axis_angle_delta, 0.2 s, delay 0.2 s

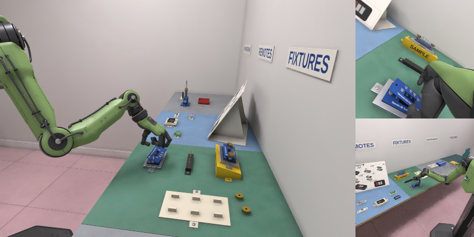R 507 -354 60, 2 5 -100, 65 -76 -2, 30, tips 16 16 107, 16 78 107, 7 43 74, -10 40 66. Base. Camera 14 -1075 475, 61 73 -31, 77 -63 4

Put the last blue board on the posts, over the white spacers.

position: 0.0 0.0 0.0; gripper: 3.0; thumb: 0.0 0.0 -0.1; index: 0.0 0.0 0.0; middle: 0.0 0.0 0.0; ring: 0.0 0.0 0.0
base: 0.0 0.0 -4.7
